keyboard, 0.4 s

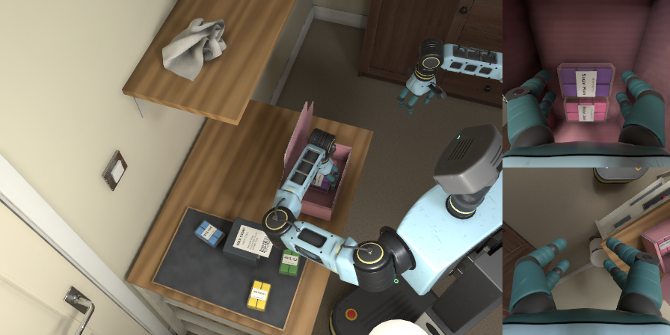R 435 1305 986, 0 100 0, -83 0 -56, 54, tips 19 -35 131, 19 35 131, -19 35 131, -19 -35 131. L 125 1477 816, 0 100 0, -93 0 36, 97, tips 19 57 131, 19 -57 131, -19 -56 131, -19 56 131. Base. Camera 1517, -6 86 50, 100 7 0

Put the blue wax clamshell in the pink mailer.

L> a9 r56 s34 e2 x11 thumb 0 -6 1 index 0 9 1 middle 0 8 1 ring 0 -8 1
